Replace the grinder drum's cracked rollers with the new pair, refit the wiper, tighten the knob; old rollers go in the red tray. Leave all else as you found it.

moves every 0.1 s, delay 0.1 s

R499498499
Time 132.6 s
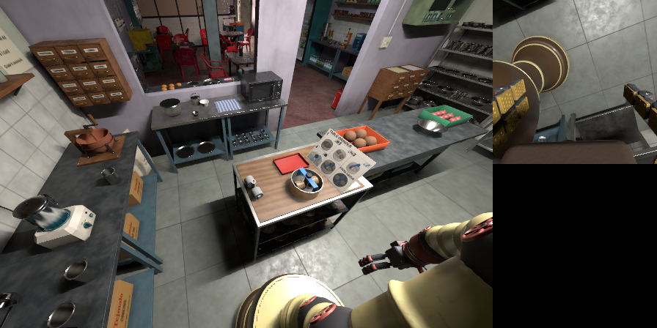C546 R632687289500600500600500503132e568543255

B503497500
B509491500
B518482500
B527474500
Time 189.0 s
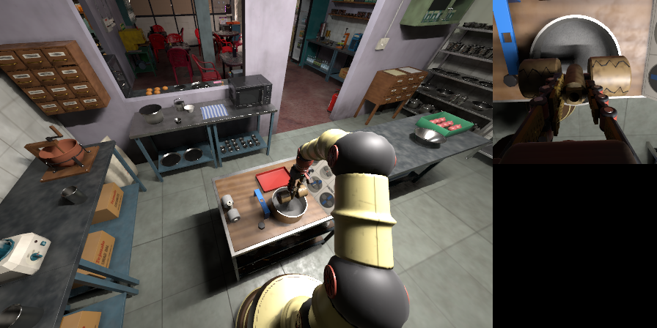C547 R568692388499600499594501534032e559558305

R494478528500499499500
R491491543
R488500553
R487503557
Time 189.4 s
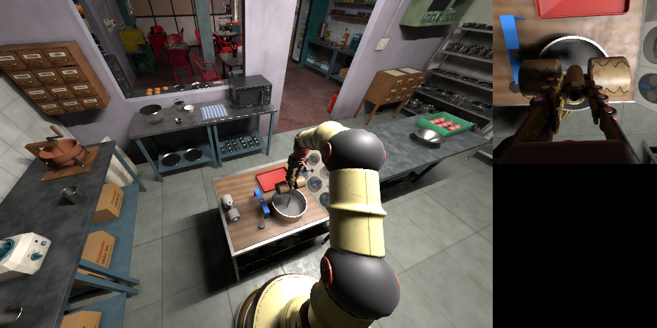C547 R565688401500600498594501535032e557561311

R487502556
R487501554
R487500554
R487501554
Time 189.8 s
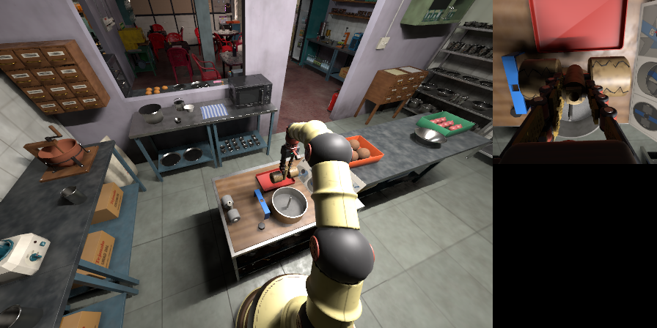C547 R560692423500600498594501535032e556575326

R488508551502499500500
R490517545
R494529531
R496537517
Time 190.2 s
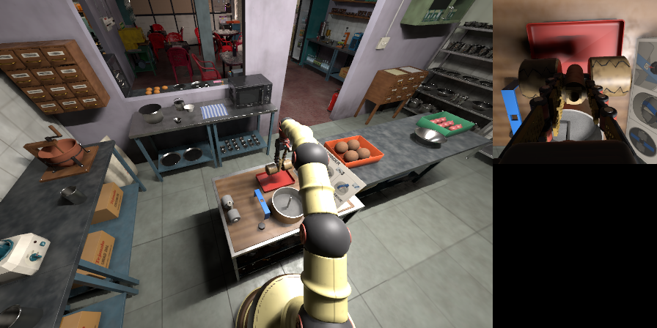C547 R555701445500600498593501536032e553600343

R499536504
R500527499
R501516498
R501509498
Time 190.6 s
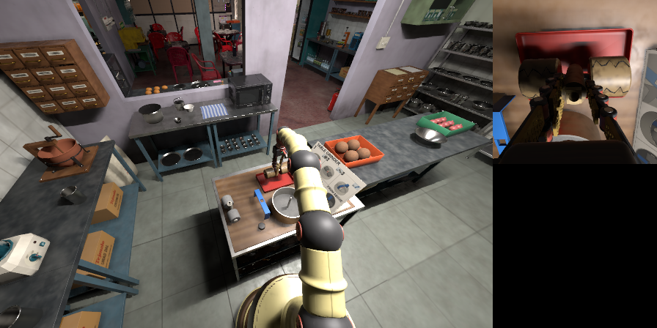C547 R554715446500600499593500536032e553608346

hold
hold
R500493498
hold
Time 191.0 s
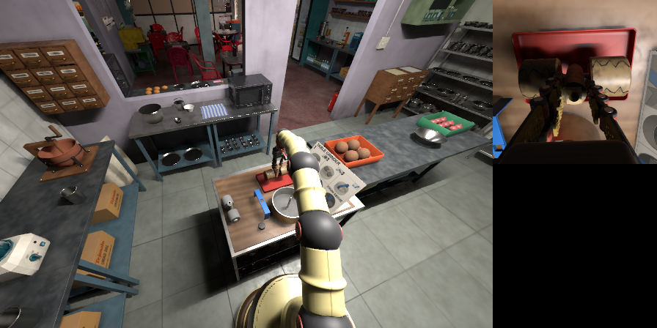C547 R554718447500600499593500536032e553610347

hold
hold
R501493498
R501493497
hold
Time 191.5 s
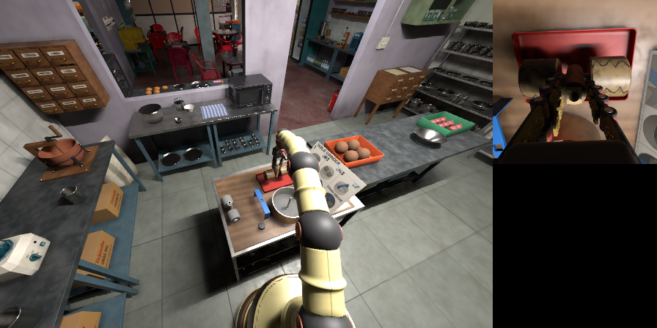C547 R554718446500600499593500536032e553610347

hold
hold
hold
R501500498
R502508497500500501500
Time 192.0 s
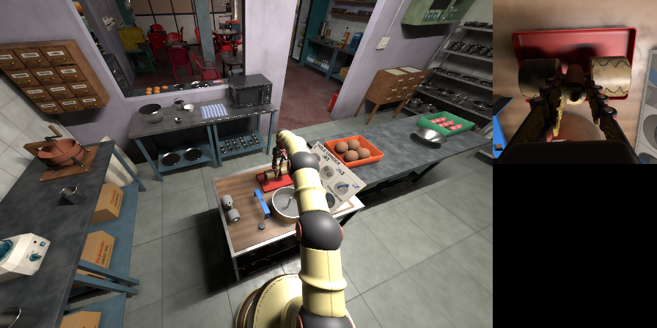C547 R554718447500600499593500536032e553610347

R502516496499500501500
R501519497
R500515499
R500511498
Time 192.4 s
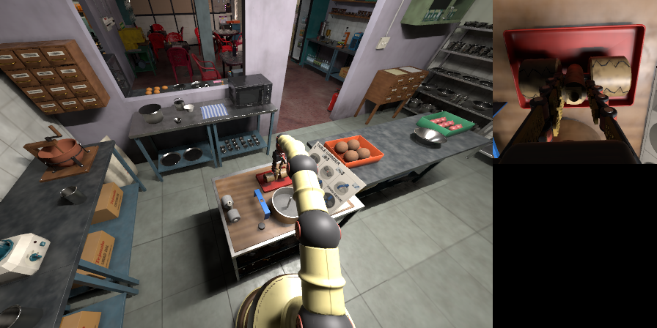C547 R554727446499600498593502536032e554615348

R500504498
R500505497500500500518
hold
hold
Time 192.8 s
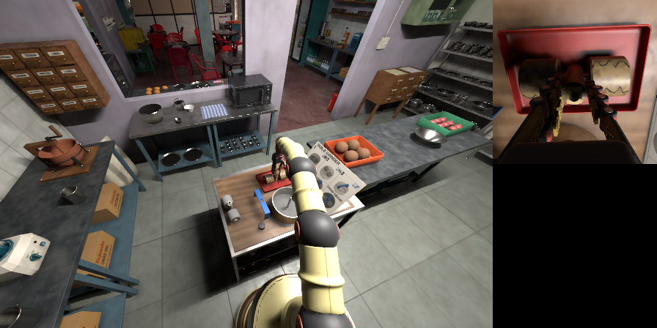C547 R555731447499600499593501536032e554619350

R500503498
hold
hold
hold
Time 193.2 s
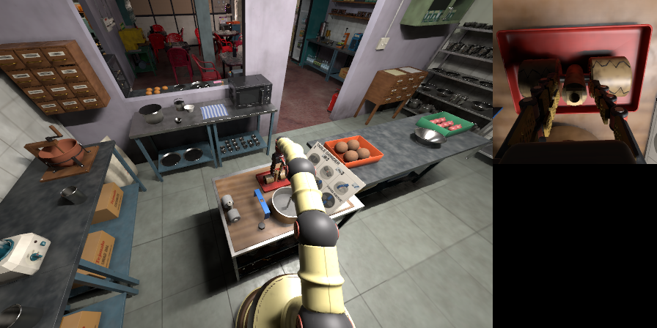C547 R554731447499600498593501536049e554620351

hold
R501492497
R501481497
R500465497501500500500
R498455496501501500508
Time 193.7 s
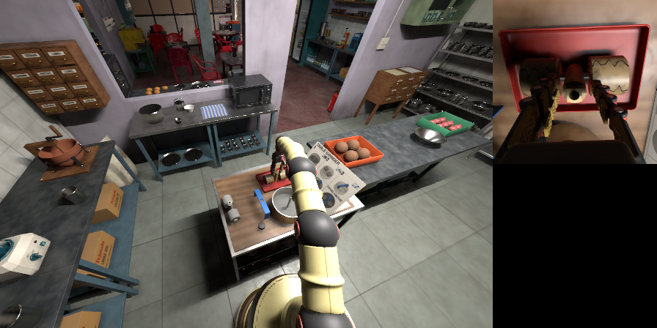C547 R555728447499600498593501536050e554618350

R493456492501504500500
R486466486500508500500
R476481479500513500500
R468491474500517500500
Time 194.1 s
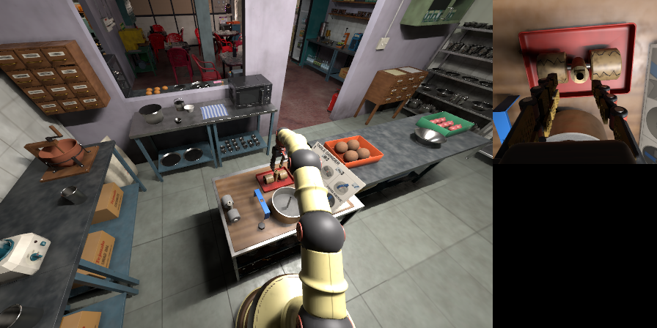C547 R551712444499600500595501531050e552604346

R464497470499519500500
R463497470499519500500
R464497469499519500500
R464498469500520500500
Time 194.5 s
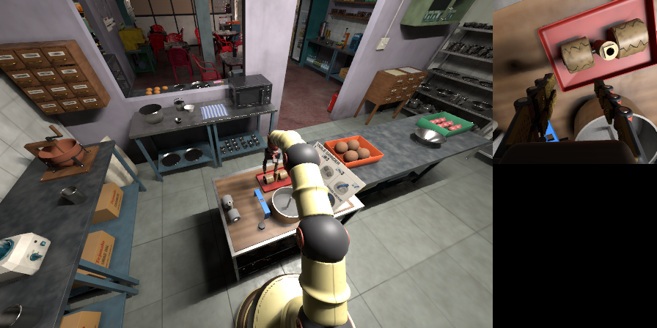C547 R538710433500600500600500505058e545592339

R464497469500520501500
R464497469500519501500
R465497470499519501500
R464498470499519500500
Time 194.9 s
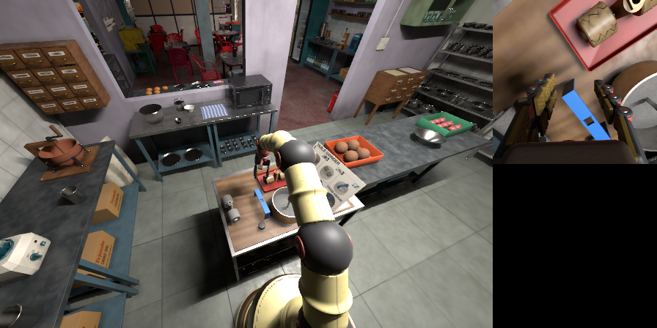C547 R521710419500600501596500474058e535582331

R464498470499520500500
R464498469500520501500
R464497470500519501500
R464496470500519501500
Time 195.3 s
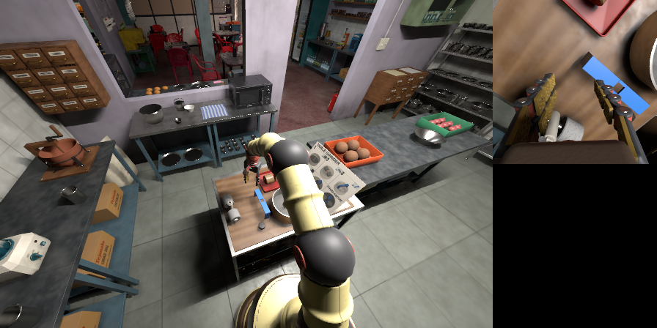C547 R508710409500600500587500450058e530578326

R464497469499519501500
R465498470499520501500
R465498471500520500500
R465498470500519500500
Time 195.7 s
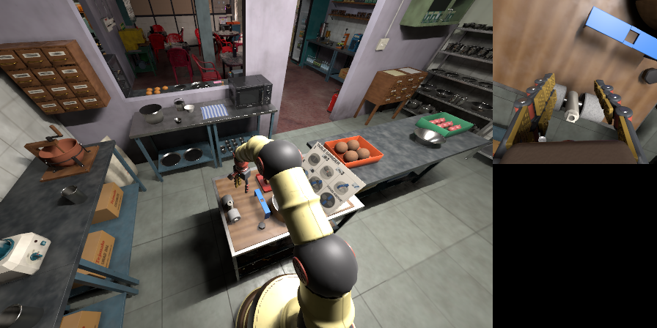C547 R492710397500600500569500428058e523574319

R468497472500517501500
R473500476499515501500
R480507483499511501500
R487514488499507501500
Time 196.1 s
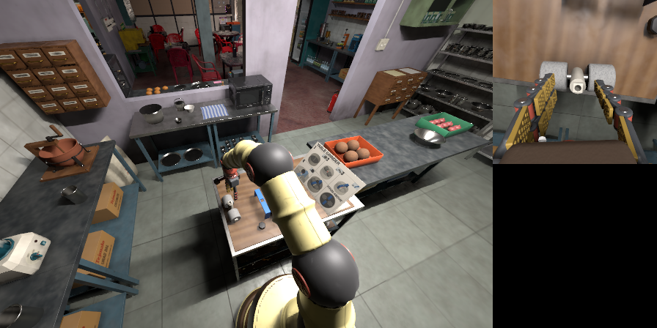C547 R479710386500600500549500413058e517572314

R494515493500504501500
R498510497
R501504498
R501500498500500500500
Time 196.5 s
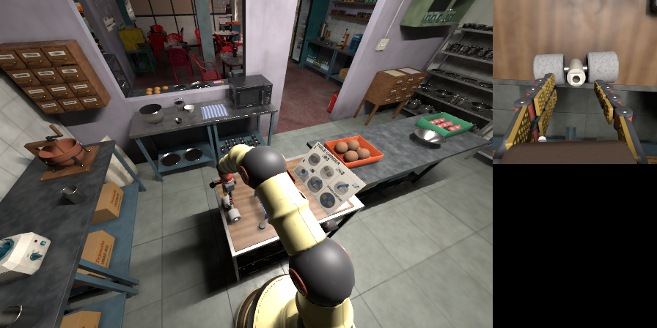C547 R475716382500600500543500410058e514575314

hold
R501498499
hold
hold
R502498500
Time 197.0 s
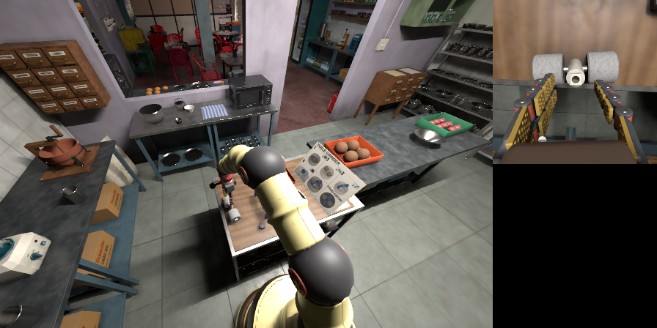C547 R475716382500600499543500410058e513575315

hold
hold
hold
R501504498
R501511498500500500488
